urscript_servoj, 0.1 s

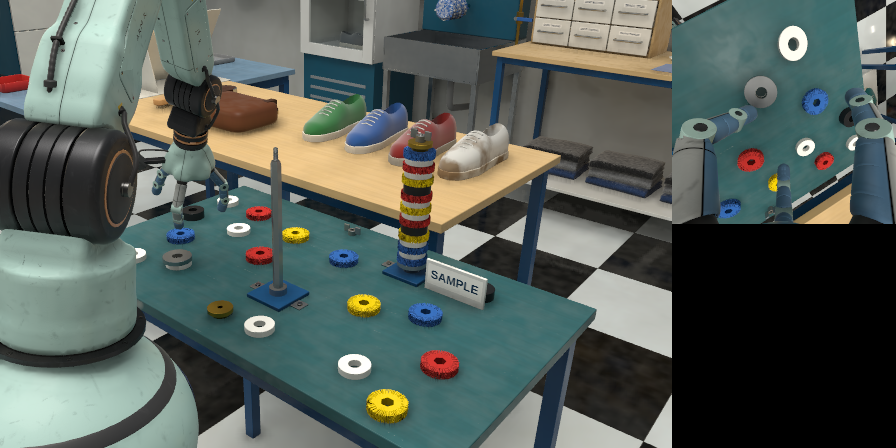R joints -36 34 109 19 19 -17, 381 347 108, 7 27 -96, 81 54 21, 113, tips 0 -43 147, 71 41 147, -60 34 147. Torso joints 279. Base. Camera -340 -626 612, 70 58 -41, 65 -76 2
servoj([-0.6233, 0.5875, 1.9100, 0.3359, 0.3345, -0.3014])
rq_move(52)
set_thumb([0.000, -0.043, 0.147])
set_index([0.071, 0.041, 0.147])
set_middle([-0.060, 0.034, 0.147])
set_torso([0.279])
set_base([0.000, 0.000, 0.0000])

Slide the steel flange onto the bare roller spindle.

servoj([-0.5729, 0.5656, 1.9683, 0.8369, 0.3040, -0.8810])
set_base([0.000, 0.000, -0.0001])
